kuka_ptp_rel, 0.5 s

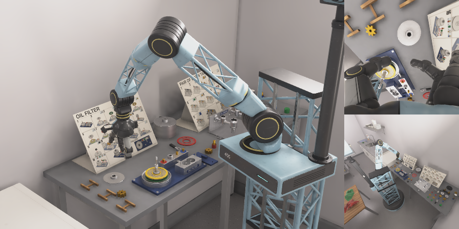R joints 25 44 -39 112 42 40 11, 410 -497 137, 0 1 -100, -20 -98 -1, 46, tips 0 -38 163, 30 123 158, 0 32 160, -30 122 159. Torso joints 611. Base. Camera 1288 1243 1209, -50 -76 -41, -84 54 1

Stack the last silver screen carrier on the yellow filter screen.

PTP_REL {A1 -3.34, A2 10.93, A3 -5.97, A4 -6.89, A5 12.05, A6 4.97, A7 37.74}
GRIP(45.8)
SET_thumb({thumb_x 0.0, thumb_y 3.6, thumb_z -3.9})
SET_index({index_x 0.0, index_y -1.0, index_z 1.6})
SET_middle({middle_x 0.0, middle_y 1.4, middle_z 0.3})
SET_ring({ring_x 0.0, ring_y 0.0, ring_z -0.8})
SET_torso({t1 -1.0})
